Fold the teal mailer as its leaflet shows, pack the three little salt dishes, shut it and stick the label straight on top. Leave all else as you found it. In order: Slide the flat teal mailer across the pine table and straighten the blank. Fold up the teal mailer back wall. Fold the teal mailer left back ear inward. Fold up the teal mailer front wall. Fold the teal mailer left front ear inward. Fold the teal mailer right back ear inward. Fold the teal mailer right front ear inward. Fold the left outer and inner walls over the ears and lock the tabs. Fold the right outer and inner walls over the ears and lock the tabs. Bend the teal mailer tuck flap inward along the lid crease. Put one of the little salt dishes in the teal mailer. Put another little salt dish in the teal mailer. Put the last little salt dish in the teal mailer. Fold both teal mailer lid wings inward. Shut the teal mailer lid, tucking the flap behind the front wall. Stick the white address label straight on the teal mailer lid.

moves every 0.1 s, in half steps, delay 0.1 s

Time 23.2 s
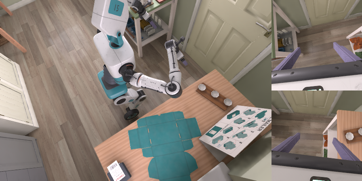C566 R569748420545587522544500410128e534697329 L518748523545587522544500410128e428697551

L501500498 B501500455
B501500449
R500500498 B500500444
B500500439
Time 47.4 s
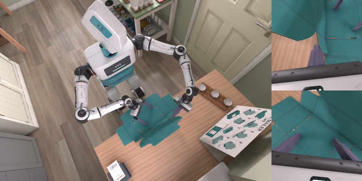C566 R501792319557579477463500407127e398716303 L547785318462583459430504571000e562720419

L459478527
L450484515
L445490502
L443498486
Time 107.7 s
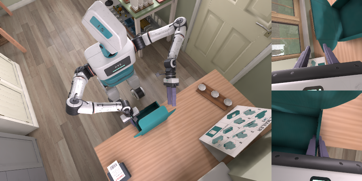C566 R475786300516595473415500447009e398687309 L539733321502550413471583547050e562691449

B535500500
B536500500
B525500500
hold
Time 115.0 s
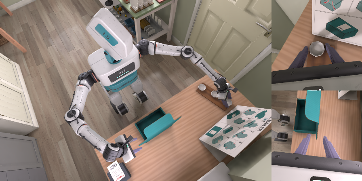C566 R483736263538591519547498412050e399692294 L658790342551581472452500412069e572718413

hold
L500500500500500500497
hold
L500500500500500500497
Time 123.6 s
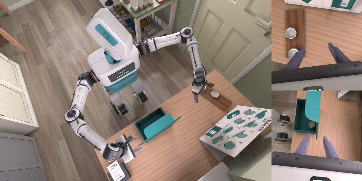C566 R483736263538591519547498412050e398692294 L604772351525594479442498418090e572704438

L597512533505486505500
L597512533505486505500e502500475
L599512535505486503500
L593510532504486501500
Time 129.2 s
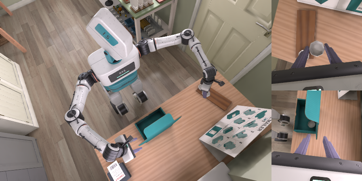C566 R483736263538591519547498412050e399692294 L607770352523596486445500417061e572702434

L405492466500510502500e498486482
L406490464500510502500e496484476
L406490464500512502500e495484472
L404492464500512500500e494482468
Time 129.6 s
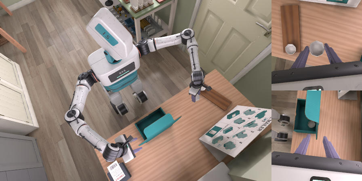C566 R483736263538591519547498412050e399692294 L586768344521597484438501421061e571698429

L404492464500512500500e493482463
L404492464500512502500e491482457
L405492466500512502500e488480453
L406490464499510502500e483478449
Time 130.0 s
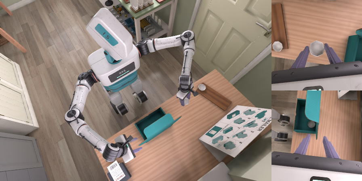C566 R483736263538591519547498412050e399692294 L567767337520597483432501426061e570695422

L409492459499510502500
L412494452500512500500
L416496443500512500500
L420498436498512500500e465488424
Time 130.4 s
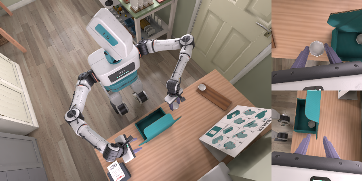C566 R483736263538591519547498412050e399692294 L545765327518597481426501433061e564690404

L425500432499512502500e458490424
L429502431500512500497e454496425
L433512430500510500497e453506427
L438528433498510500497e456516433
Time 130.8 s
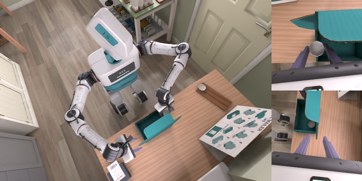C566 R483736263538591519547498412050e399692294 L529765311516597480420501440061e553689387

L462556446e470530448
L488582460498504500497e484544461
L505596472498502500497e493550473
L511594479498502500497
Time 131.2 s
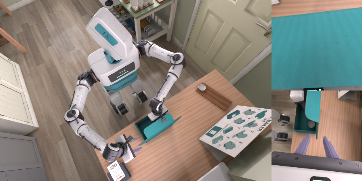C566 R483736263538591519547498412050e398692294 L522779300515597479418501443061e548698377

L510568489498500500497
L503540497498500500515
L502518500
hold
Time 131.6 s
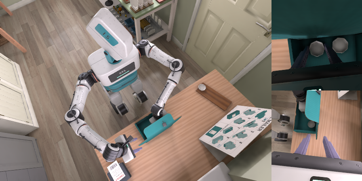C566 R483736263538591519547498412050e398692294 L523792298515597479418500443061e548704375

hold
hold
hold
hold
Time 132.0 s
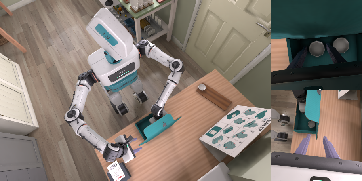C566 R483736263538591519547498412050e398692294 L523793298515597478418500443076e548704375

hold
L496454507
L491410515e503446520
L493392520
L501402527502498500500
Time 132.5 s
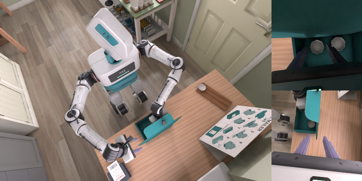C566 R483736263538591519547498412050e399692294 L522780300515596478418500443076e549695379

L526426545502494500500
L551454563502490500500
L568478574500486502500e548484575
L574494574500486500500e547492581
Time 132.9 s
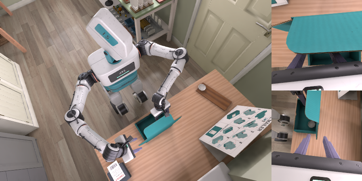C566 R483736263538590519547498412050e399692294 L529766312516596479421500439076e557689392

L574500574502486500500e545502581
L576504574502486500515e541510580
L580506573502486500500e535512582
L584510570502486500500e529514581
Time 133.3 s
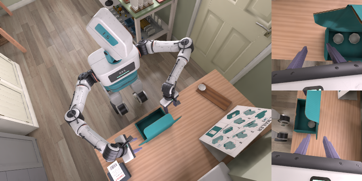C566 R483736263538590519547498412050e398692294 L546766328518596481428500431076e566691411

L584510565502486500500
L584514563502486500500
L586514563500486500500
L586514563500486500500
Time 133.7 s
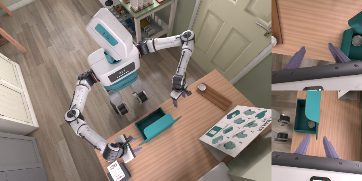C566 R483736263538590519547498412050e398692294 L565768343520597483436500424091e571697429

L586514563501486498500e504522567
L586514563501486498500
L585514561500486500500
L586514563500484500500
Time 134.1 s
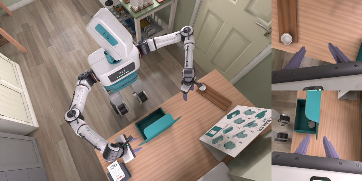C566 R483736263538590519547498412050e398692294 L584771357521597485444500417091e571704444

L586514563501486498500
L583514562502486500500
L585514561500486500500
L581514558500486498500
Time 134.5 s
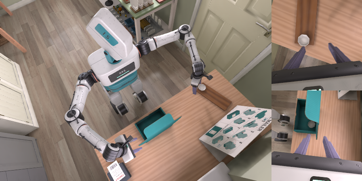C566 R483736263538590519547498412050e398692294 L602775371522597488453500412091e570710454

L549508537
L516502513
hold
hold
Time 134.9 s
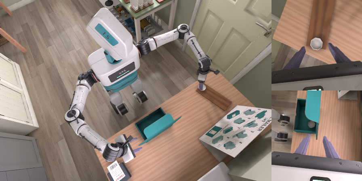C566 R483736263538591519547498412050e398692294 L611776378524596488457500410091e569712456

hold
hold
L500500498
L499500496
Le500490498
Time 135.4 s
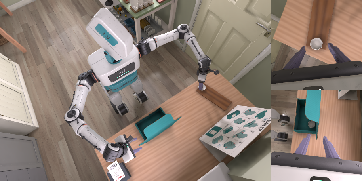C566 R483736263538591519547498412050e398692294 L611776377524596489457500410091e569711456

hold
L500498500
hold
L506520499
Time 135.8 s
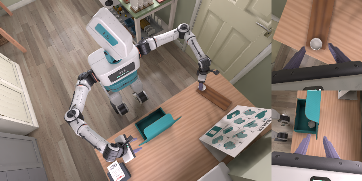C566 R483736263538591519547498412050e398692294 L611776377524596489457500410091e569710456

L516556496500498500500
L520572497
L516560496
L507536496500500500500
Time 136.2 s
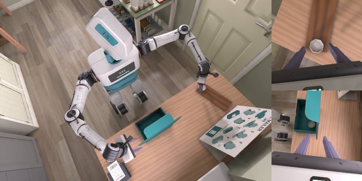C566 R483736263538591519547498412050e398692294 L614788377524597489458500409091e570712453

hold
L500502500
L500500500500500500497
hold
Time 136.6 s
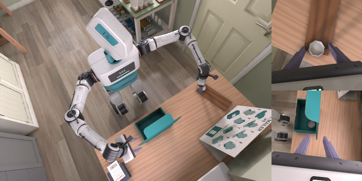C566 R483736263538591519547498412050e398692294 L614791376524597489458500409091e571712452

hold
L500500500500500500497
L500500500500500500497
hold
